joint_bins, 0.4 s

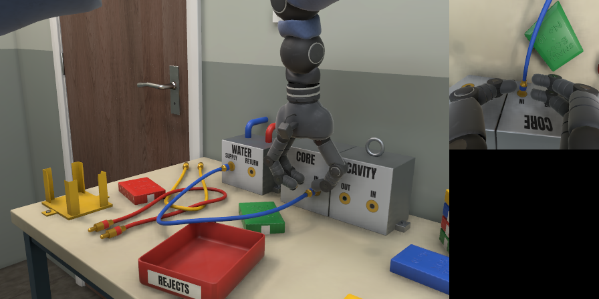R joints 116 42 -124 111 -67 5 71, 758 -268 66, 13 -2 -99, 9 100 -1, 24, tips 0 -24 159, 15 22 160, -15 23 160. Torso joints 610. Camera -3 -586 362, 80 54 -26, 56 -83 0

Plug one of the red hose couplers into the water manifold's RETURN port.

139 125 131 152 128 134 97 43 128 129 128 128 127 128 128 127 128 129
